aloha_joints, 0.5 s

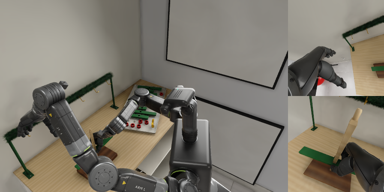R joints 98 29 -85 111 50 -84 113, 535 -24 128, 16 36 -92, 93 -38 1, 13, tips 15 28 124, 15 67 125, 7 45 63, -10 43 56, -22 42 51. L joints 125 15 -47 43 53 -110 18, 594 203 479, 0 0 -100, -100 0 0, 96, tips 15 12 123, 21 -106 124, 4 -106 125, -13 -107 122, -28 -104 102. Torso joints 215. Base. Camera 90 654 1031, 18 -79 -58, -98 -21 -2
[2.188, 0.259, -0.821, 0.751, 0.920, -1.918, 0.318, 1.00, 0.015, 0.012, 0.123, 0.021, -0.106, 0.124, 0.004, -0.106, 0.125, -0.013, -0.107, 0.122, -0.028, -0.104, 0.102, 1.707, 0.506, -1.491, 1.944, 0.873, -1.474, 1.972, 0.14, 0.015, 0.028, 0.124, 0.015, 0.067, 0.125, 0.007, 0.045, 0.063, -0.010, 0.043, 0.056, -0.022, 0.042, 0.051, 0.215, 0.000, 0.000, 0.000]

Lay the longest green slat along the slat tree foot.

[2.190, 0.259, -0.821, 0.750, 0.920, -1.918, 0.318, 1.00, 0.015, 0.012, 0.123, 0.021, -0.106, 0.124, 0.004, -0.106, 0.125, -0.013, -0.107, 0.122, -0.028, -0.104, 0.102, 1.564, 0.508, -1.597, 1.936, 0.681, -1.383, 2.049, 0.00, 0.016, 0.047, 0.118, 0.018, 0.048, 0.119, 0.007, 0.045, 0.063, -0.010, 0.043, 0.056, -0.021, 0.041, 0.052, 0.215, 0.000, 0.000, 0.000]
